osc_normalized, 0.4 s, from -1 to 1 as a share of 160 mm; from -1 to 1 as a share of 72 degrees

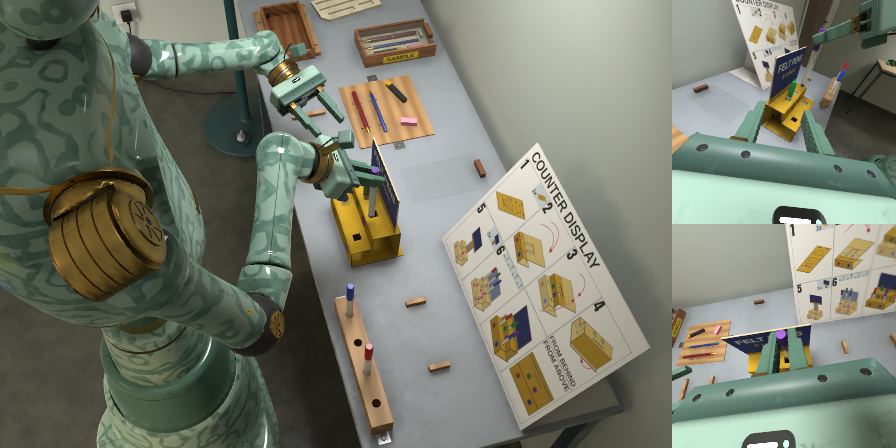R 466 -1 231, 82 -4 -57, -4 -100 1, 12. L 450 204 168, 34 -91 -25, -94 -35 -1, 50. Base. Camera 113 -744 1268, 20 53 -82, 94 -35 0

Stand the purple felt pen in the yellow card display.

[0.037, 0.083, -0.039, 0.000, -0.005, 0.004, 0.87, 0.000, 0.000, 0.000, 0.000, 0.000, 0.000, 0.08, 0.000, 0.000, 0.000]
